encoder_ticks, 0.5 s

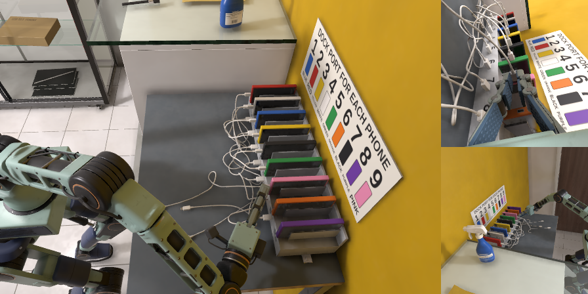R joints 27 63 -12 69 95 99 -41, 683 -97 90, 49 87 -1, 0 1 100, 11. Torso joints 266. Base. Camera 502 -477 802, 9 61 -79, 99 -10 4
2355,2762,1916,2839,3134,3172,1576,11,266,0,0,2048

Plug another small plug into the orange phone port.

2355,2763,1916,2836,3134,3172,1577,25,266,0,0,2048
